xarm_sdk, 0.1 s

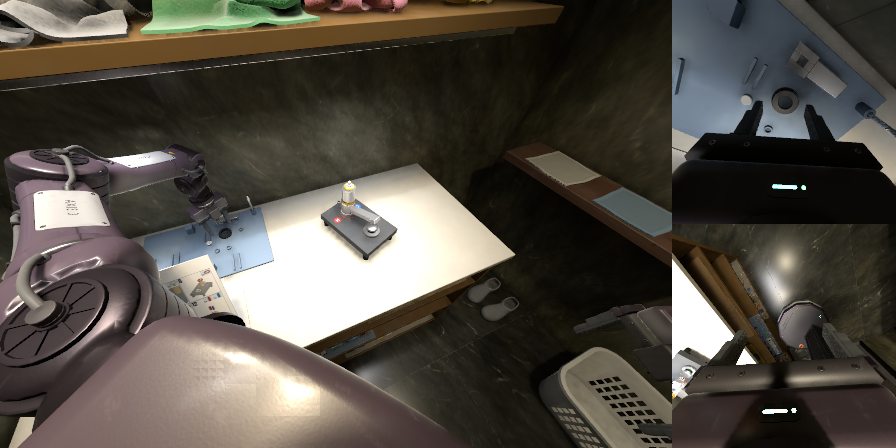R 355 -300 294, 0 0 -100, -87 -50 0, 110. L 373 655 54, 0 0 -100, 98 -18 0, 60. Base. Camera 122 39 683, 56 31 -77, 48 -88 0
right.set_servo_cartesian([355.5, -299.7, 294.3, -180.0, -0.1, -59.9])
right.set_gripper_position(850)
left.set_servo_cartesian([372.9, 654.7, 54.0, -179.9, 0.3, 79.6])
left.set_gripper_position(463)
base.move(0.0, 0.0, 0.0)

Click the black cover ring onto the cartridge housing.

right.set_servo_cartesian([355.6, -299.8, 294.2, -180.0, -0.1, -59.9])
left.set_servo_cartesian([374.7, 652.4, 54.8, -180.0, 0.3, 79.5])
base.move(0.1, 0.0, 0.0)
